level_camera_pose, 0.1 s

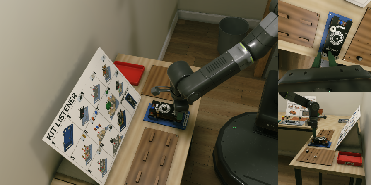R 84 929 633, 0 100 0, -6 0 100, 22. Camera 995, -6 78 63, 100 8 0
R521732408500600500494500600022

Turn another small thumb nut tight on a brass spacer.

R521732408500600500490500600000
